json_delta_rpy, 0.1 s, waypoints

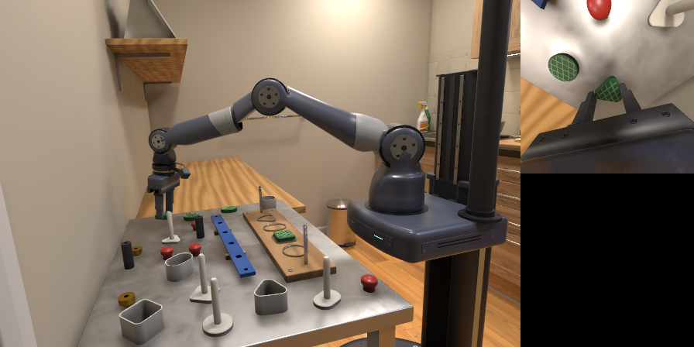R 689 -270 45, 10 -6 -99, 50 87 0, 45. Base. Camera 644 725 342, -26 -95 -20, -96 27 -6

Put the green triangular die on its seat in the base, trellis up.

{"arm": {"position": {"x": -83.1, "y": 34.7, "z": 13.9}, "rotation": {"roll": -0.1, "pitch": -0.4, "yaw": -0.5}, "grip": 0.32}, "base": {"forward": -0.1, "left": 0.2, "turn_left": 0.0}}
